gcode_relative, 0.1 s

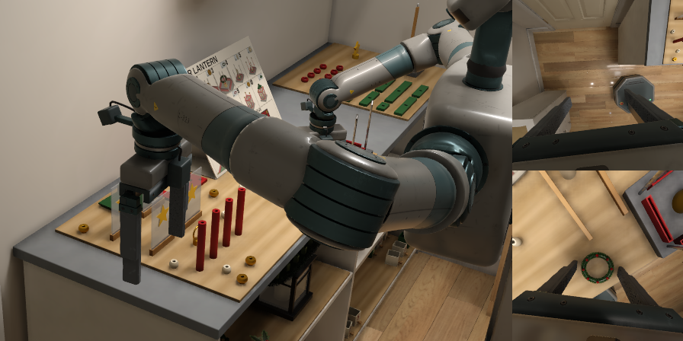R 460 -492 28, 0 0 -100, -76 -65 0, 97. L 427 476 391, 0 0 -100, 0 -100 0, 128. Base. Camera -44 1377 1068, 30 -83 -47, -92 -38 8

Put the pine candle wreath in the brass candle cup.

T1 G91 G1 X-0.3 Y0.1 Z-0.3
